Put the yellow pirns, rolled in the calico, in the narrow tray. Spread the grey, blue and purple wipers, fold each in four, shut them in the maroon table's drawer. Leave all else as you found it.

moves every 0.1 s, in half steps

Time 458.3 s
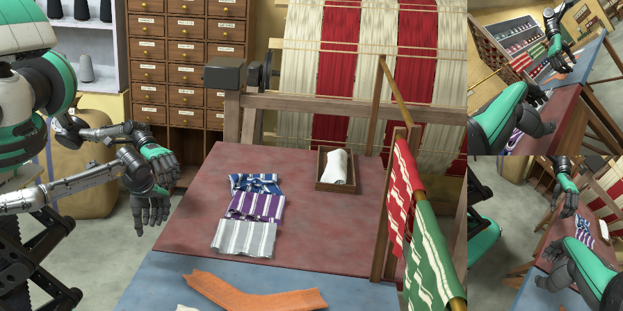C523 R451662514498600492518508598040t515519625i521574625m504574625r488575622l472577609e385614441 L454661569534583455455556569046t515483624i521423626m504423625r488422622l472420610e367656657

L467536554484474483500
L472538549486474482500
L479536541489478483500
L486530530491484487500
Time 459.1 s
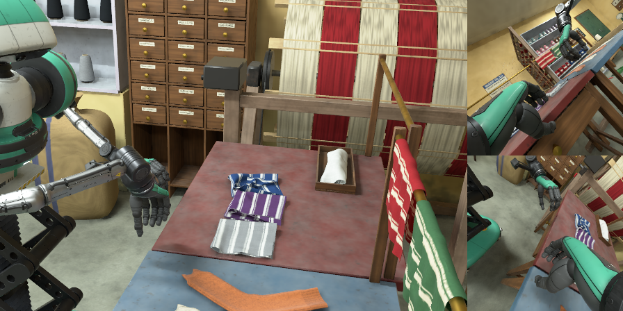C523 R451662515498600492518508598040t515519625i521574625m504574625r488575622l472577609e385614441 L448674584561566457453575547046t515484624i521423626m504423625r488422622l472420610e352634673

L481548542487478475500e522478516
L482554539486478474500
L488558533488480473500
L497564529491482471500
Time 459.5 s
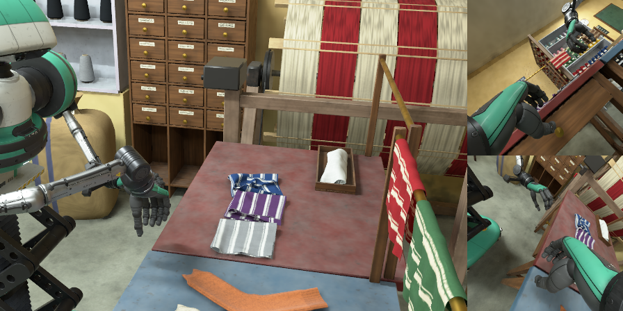C523 R451662514498600492518508598040t515519625i521574625m504574625r488575622l472577609e385614441 L445684592578549462462586533046t515484624i521423626m504423625r488422622l472420610e354635674

L506568520496484471500
L511568512497488472500
L513560507498492476500
L514548504500494479500
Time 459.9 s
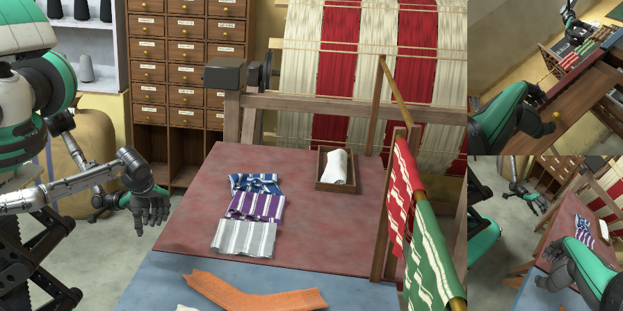C523 R451662514498600492518508598040t515519625i521574625m504574625r488575622l472577609e385614441 L448697594589532468477593529046t515484624i521423626m504423625r488422622l472420610e354648664

L510534502500496487500
L505520502501498493500
L503510501
hold
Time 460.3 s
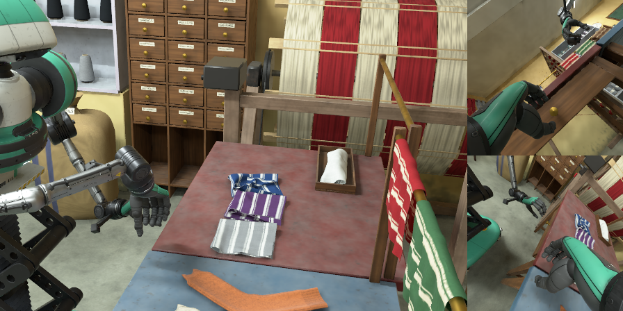C523 R451662514498600492518508598040t515519625i521574625m504574625r488575622l472577609e385614441 L449700595591528469481594528046t515484624i521423626m504423625r488422622l472420610e356653659

hold
hold
L504500500499500498500t500498500i500501500m500501500r500503500l500503500
L511500499t501493499i500503499m500502499
L522502495498500496500t500497500i500503500m500503500r500502500l501501500
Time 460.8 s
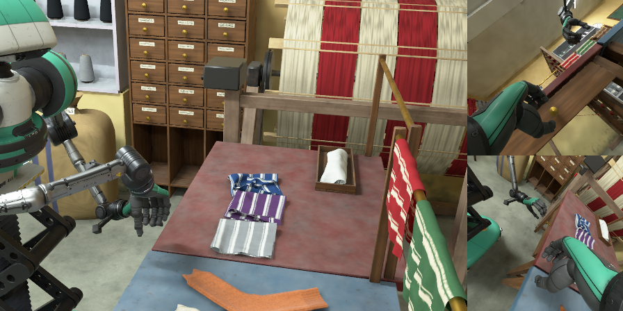C523 R451662514498600492518508598040t515519625i521574625m504574625r488575622l472577609e385614441 L451701594591527469482594528041t515480624i521425625m504424625r488425622l472422610e356654658

L532502492500500496500t500496500i500502500m500501500r500501500l501501500
L539502488499500494500t500493499i500504500m500502500
L542502489t500501500i500501500m500501500
L540502490498500496500t500503500
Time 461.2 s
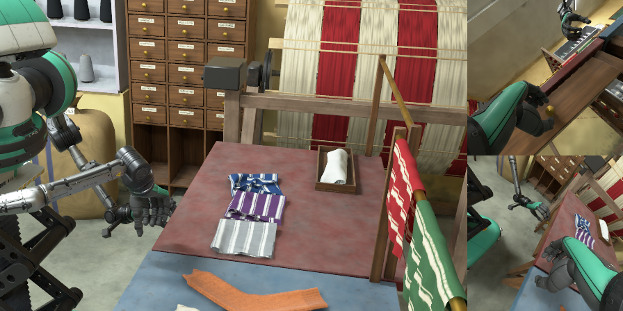C523 R451662514498600492518508598040t515519625i521574625m504574625r488575622l472577609e385614441 L459701592592523469485595527035t515477624i521427625m504426625r488425622l473423610e361658654

L535502493i500498500
L528502494
L523500497
L517500498
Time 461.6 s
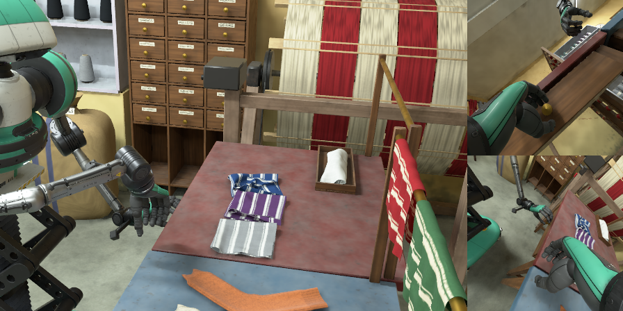C523 R451662514498600492518508598040t515519625i521574625m504574625r488575622l472577609e385614441 L464701591592522468486595527040t515480624i521426625m504426625r488425622l473423610e365660652

L510500497
hold
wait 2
L503500501r500503500l500503500
L504500500t500494500i500503500m500502500r500506500l500506500
